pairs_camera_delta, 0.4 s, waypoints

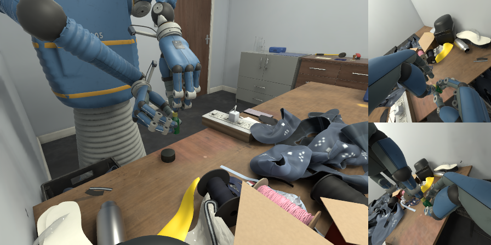R -43 2 714, 81 58 -12, -42 41 -81, 19, tips 27 51 198, 42 96 200, 11 95 200, -19 69 90. L -29 -72 668, -1 90 44, -50 -38 78, 29, tips 27 -47 198, 42 -102 200, 11 -102 199, -18 -64 107. Camera 429, -1 -89 -45

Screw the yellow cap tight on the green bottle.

R: position x=+0 y=+0 z=+0 rotation rx=+0.0 ry=-0.5 rz=-0.2 grip=-15 thumb thumb_x=+3 thumb_y=+31 thumb_z=-10 index index_x=-3 index_y=-17 index_z=-6 middle middle_x=-1 middle_y=-13 middle_z=-6 ring ring_x=+0 ring_y=+0 ring_z=+0 | L: position x=+3 y=+0 z=+0 rotation rx=+0.4 ry=-34.0 rz=-18.0 grip=-1 thumb thumb_x=+0 thumb_y=-1 thumb_z=-1 index index_x=+0 index_y=+0 index_z=+0 middle middle_x=+0 middle_y=+0 middle_z=+0 ring ring_x=+0 ring_y=+0 ring_z=-1
